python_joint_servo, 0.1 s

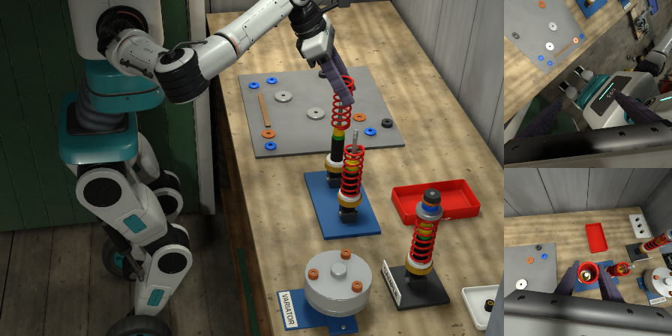R joints 130 69 -111 107 -97 85 -125, 519 -404 270, 47 -17 -87, -33 -94 0, 43. L joints 144 35 -96 88 -20 104 -145, 276 92 466, -28 -31 -91, -51 -76 42, 128. Torso joints 345. Base. Camera 76 -1685 1124, 14 77 -62, 98 -18 -1
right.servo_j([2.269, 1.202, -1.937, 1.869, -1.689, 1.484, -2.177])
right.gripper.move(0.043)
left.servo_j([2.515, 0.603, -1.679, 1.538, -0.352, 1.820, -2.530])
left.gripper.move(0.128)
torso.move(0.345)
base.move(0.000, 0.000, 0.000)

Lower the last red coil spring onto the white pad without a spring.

right.servo_j([2.248, 1.217, -1.943, 1.890, -1.709, 1.464, -2.163])
right.gripper.move(0.033)
